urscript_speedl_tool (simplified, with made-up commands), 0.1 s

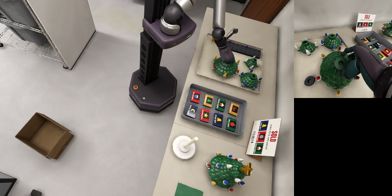R 624 1005 760, 39 91 17, 40 0 -91, 22, tips 8 20 123, 28 72 126, 6 43 66, -9 40 59, -21 40 54. Base. Camera 1953, 4 91 41, 100 -5 0

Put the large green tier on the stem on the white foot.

speedl(in_tool([-0.082, 0.107, -0.185, 0.00, 0.00, 0.00]), a=5)
rq_move(231)
set_thumb([0.017, 0.000, -0.003])
set_index([0.000, 0.000, 0.000])
set_middle([0.000, 0.000, 0.000])
set_ring([0.000, 0.000, 0.000])
set_little([0.000, 0.000, 0.000])
set_base([0.000, 0.000, 0.00])
